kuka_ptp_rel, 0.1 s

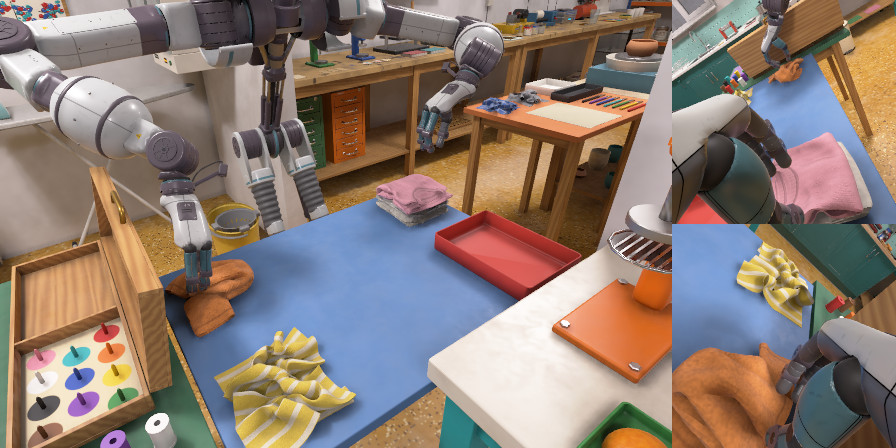R joints 117 87 -122 122 36 -55 64, 555 -504 63, -7 -17 -98, 98 -17 -4, 37, tips 21 29 153, 30 87 155, 6 87 154. L joints 72 71 -58 123 104 -55 -40, 525 198 176, -1 -14 -99, -17 98 -13, 44, tips 21 -26 153, 30 -90 155, 6 -91 155. Torso joints 483. Base. Camera 1302 -621 585, -73 46 -51, 55 83 -5

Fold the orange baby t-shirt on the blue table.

R: PTP_REL {A1 -0.21, A2 -0.23, A3 -0.05, A4 -0.19, A5 -0.21, A6 0.15, A7 0.29}
R: GRIP(38.1)
L: GRIP(44.7)
